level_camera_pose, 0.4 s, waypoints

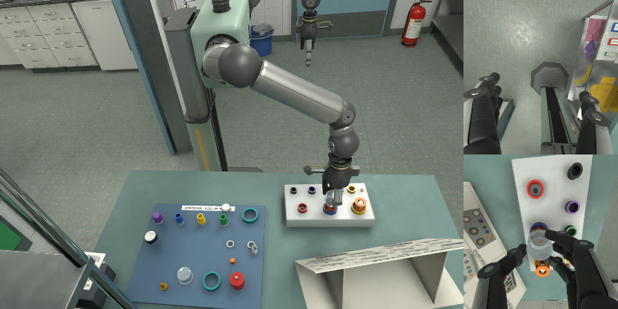R 224 819 592, 1 100 2, 7 -2 100, 38, tips 0 -30 145, 23 16 147, 0 26 146, -23 9 147. L 256 710 1289, 0 100 0, -14 0 -99, 126, tips 0 76 145, 23 -74 147, 0 -74 147, -23 -74 147. Base. Camera 945, -9 71 70, 99 12 0
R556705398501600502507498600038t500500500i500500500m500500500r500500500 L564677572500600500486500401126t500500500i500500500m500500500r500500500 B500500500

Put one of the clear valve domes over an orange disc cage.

R556707398501600502507498600024t500506499i500496498m500498500r500496499
